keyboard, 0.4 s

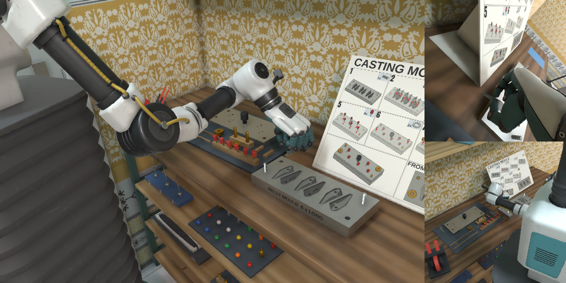R 168 466 753, 2 100 2, 80 0 -59, 1, tips 17 33 107, 19 56 108, 7 44 66, -10 41 59, -21 41 53. Base. Camera 522, -5 48 87, 99 10 0

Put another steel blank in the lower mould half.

> a16 f4 s68 k1 e9 j1 x1
